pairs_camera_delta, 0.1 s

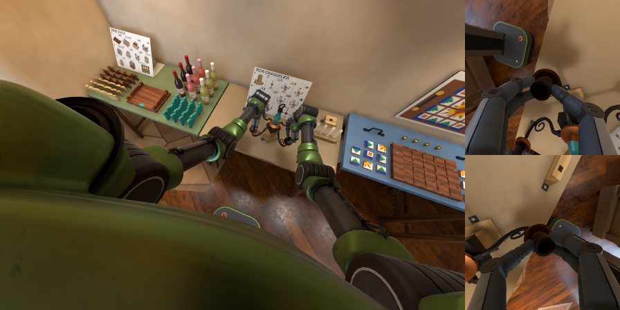R 347 -98 943, 4 67 75, 18 73 -66, 21, tips 0 -20 144, 12 18 146, -12 19 146. L 137 -178 980, -6 66 75, 17 -73 66, 21, tips 0 20 145, 12 -20 146, -12 -17 146. Base. Camera 1827, 0 -42 -91

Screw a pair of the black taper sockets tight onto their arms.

R: position x=+1 y=+1 z=+0 rotation rx=+0.4 ry=+5.6 rz=+11.1 grip=-15 thumb thumb_x=+0 thumb_y=+22 thumb_z=-10 index index_x=+0 index_y=-16 index_z=-7 middle middle_x=+0 middle_y=-20 middle_z=-8 | L: position x=-1 y=+0 z=-1 rotation rx=+0.0 ry=+5.8 rz=+11.6 grip=-15 thumb thumb_x=+0 thumb_y=-22 thumb_z=-9 index index_x=+0 index_y=+20 index_z=-8 middle middle_x=+0 middle_y=+16 middle_z=-6 | base forward=+0 left=+0 turn_left=+0.0
